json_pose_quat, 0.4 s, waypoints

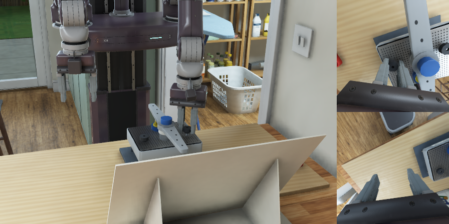R 398 -216 1085, 0 0 -100, 22 97 0, 70. L 494 66 999, 1 0 -100, -47 -88 0, 23. Base. Camera 1502 -314 1519, -87 28 -40, 30 95 2
{"right": {"position": [0.398, -0.216, 1.085], "rotation": [0.000, -0.113, -0.994, 0.001], "gripper": 0.070}, "left": {"position": [0.494, 0.066, 0.999], "rotation": [0.001, 0.971, -0.240, 0.004], "gripper": 0.023}, "base": [0.000, 0.000, 0.000]}

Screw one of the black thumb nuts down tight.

{"right": {"gripper": 0.069}, "left": {"position": [0.494, 0.066, 0.993], "rotation": [0.001, 0.966, -0.257, 0.003], "gripper": 0.000}}
